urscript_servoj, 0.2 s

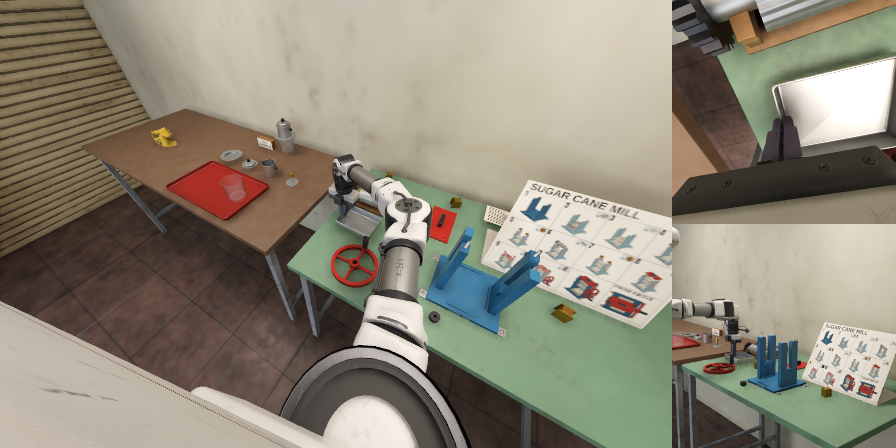R joints 8 86 -102 52 -86 78 -120, 877 207 29, 0 0 -100, -28 -96 0, 2. Torso joints 680. Base. Camera 246 26 671, 64 22 -73, 32 -95 0
servoj([0.1357, 1.4975, -1.7839, 0.9087, -1.4959, 1.3574, -2.0896])
rq_move(249)
set_torso([0.680])
set_base([0.000, 0.000, 0.0000])

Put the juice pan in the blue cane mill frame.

servoj([0.1902, 1.5566, -1.7631, 0.9884, -1.4746, 1.4023, -2.0275])
rq_move(255)
set_base([0.000, 0.000, -0.0002])
